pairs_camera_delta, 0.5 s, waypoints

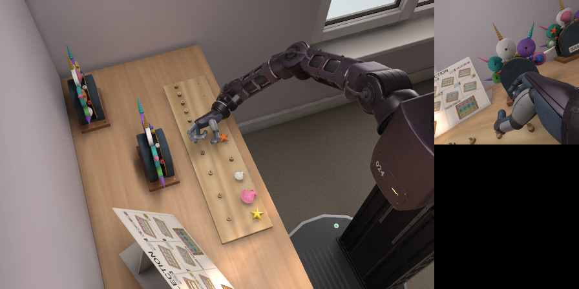R -41 -1 1329, -1 96 -27, -99 -4 -12, 25, tips 13 14 91, 13 66 92, 5 36 62, -8 34 55, -18 33 50. Base. Camera 1215, 0 -54 -84

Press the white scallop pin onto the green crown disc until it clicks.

position x=+21 y=+16 z=-12 rotation rx=+7.6 ry=-15.3 rz=-6.2 grip=-1 thumb thumb_x=+0 thumb_y=+0 thumb_z=+0 index index_x=+0 index_y=+0 index_z=+0 middle middle_x=+0 middle_y=+0 middle_z=+0 ring ring_x=+0 ring_y=+0 ring_z=+0 little little_x=+0 little_y=+0 little_z=+0
